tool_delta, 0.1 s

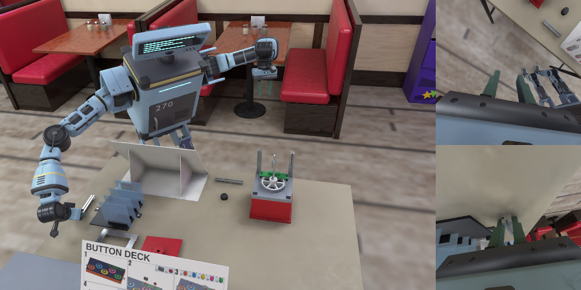R -657 1056 984, 10 76 64, -99 0 15, 17. L 194 729 1436, 2 99 -17, -99 -1 -13, 36. Base. Camera 1074, -3 58 81, 100 5 0

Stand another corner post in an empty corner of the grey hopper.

R493500492500500500484 L500500500 B500500500
